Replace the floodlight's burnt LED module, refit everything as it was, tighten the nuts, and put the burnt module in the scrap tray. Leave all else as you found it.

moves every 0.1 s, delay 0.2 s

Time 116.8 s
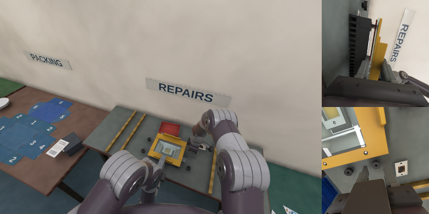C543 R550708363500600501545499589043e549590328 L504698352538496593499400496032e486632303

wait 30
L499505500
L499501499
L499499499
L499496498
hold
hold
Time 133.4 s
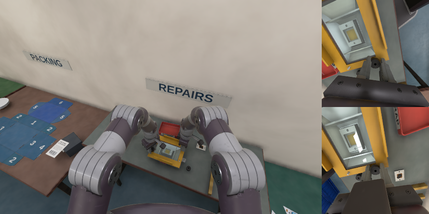C543 R536701367500600499553501585027e540587326 L486701363501600500416501445026e474585326

R500500500501554501500 L500500501501555502500
R500500500501554501500 L500500501501555502500
R500500500501554501500 L500500501502555502500
R500500500501554501500 L501500501502555502500
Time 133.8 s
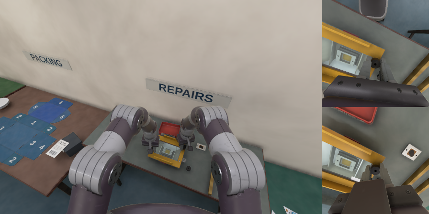C543 R536701367500600499596500527027e540587326 L486701363501600499401501515026e474585326

R500500500501555501500 L501500501502555502500
R500500500501555501500 L501500501502555501500
R500501500501554501500 L501501500502555501500
R501501500501554500500 L501501500502554501500
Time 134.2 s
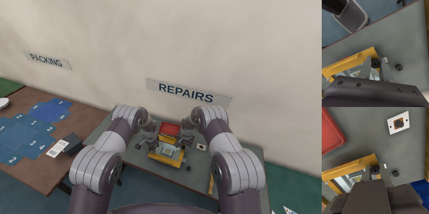C544 R536701367500600499579499438027e540587326 L486701363500600498454502589026e474586326

R501501500501554500500 L501501500502554500500
R501501500501554500500 L501501500502555500500
R501501500501554500500 L501501500502555500500
R501501500501555500500 L501501499501555500500
